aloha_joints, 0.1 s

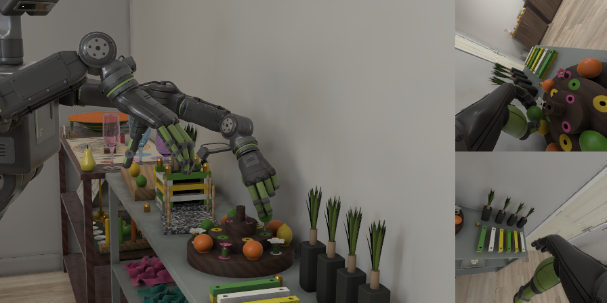R joints 78 87 -52 109 -103 84 -147, 433 -454 318, 0 0 -100, 98 -22 0, 96, tips 15 -12 123, 21 106 124, 4 106 125, -13 107 122, -28 104 102. L joints 84 7 -95 54 104 -38 -52, 636 -76 127, 36 -4 -93, -11 99 -8, 26, tips 14 -26 124, 24 -67 125, 6 -68 125, -10 -43 56, -22 -42 51. Torso joints 425. Base. Camera 584 -1655 580, -2 98 -19, 100 2 1
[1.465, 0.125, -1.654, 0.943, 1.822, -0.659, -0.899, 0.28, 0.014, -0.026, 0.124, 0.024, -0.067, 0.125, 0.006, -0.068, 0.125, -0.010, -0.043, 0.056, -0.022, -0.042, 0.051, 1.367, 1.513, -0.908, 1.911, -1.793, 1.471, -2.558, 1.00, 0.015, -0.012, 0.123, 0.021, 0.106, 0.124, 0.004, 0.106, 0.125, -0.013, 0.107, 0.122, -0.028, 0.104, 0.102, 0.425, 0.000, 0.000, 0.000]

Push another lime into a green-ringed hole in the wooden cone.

[1.454, 0.121, -1.652, 0.934, 1.819, -0.654, -0.908, 0.12, 0.017, -0.053, 0.115, 0.022, -0.053, 0.121, 0.006, -0.055, 0.120, -0.011, -0.043, 0.056, -0.021, -0.042, 0.051, 1.367, 1.512, -0.908, 1.911, -1.793, 1.471, -2.558, 1.00, 0.015, -0.012, 0.123, 0.021, 0.106, 0.124, 0.004, 0.106, 0.125, -0.013, 0.107, 0.122, -0.028, 0.104, 0.102, 0.425, 0.000, 0.000, 0.000]
